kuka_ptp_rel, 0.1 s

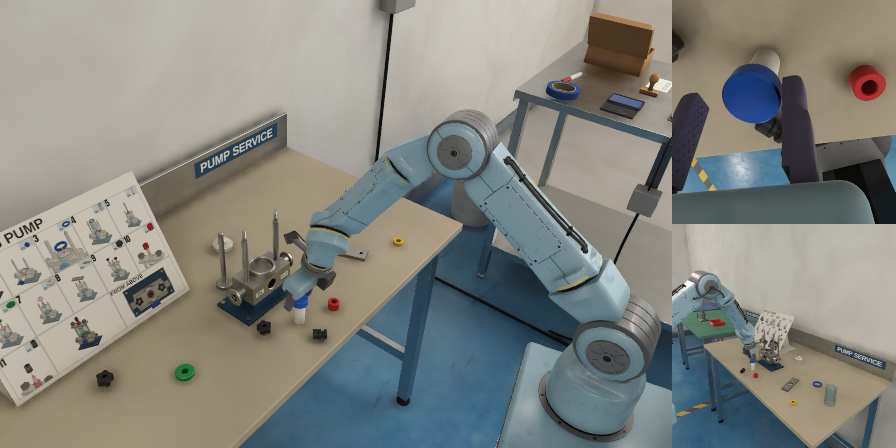R joints 9 47 11 99 -37 25 -149, 648 -27 856, 27 -6 -96, -21 -98 0, 52. Torso joints 524. Base. Camera 220 840 1752, 32 -74 -59, -90 -42 5

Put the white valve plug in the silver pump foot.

PTP_REL {A1 -4.15, A2 -0.69, A3 -5.72, A4 2.68, A5 -0.15, A6 -7.70, A7 5.98}
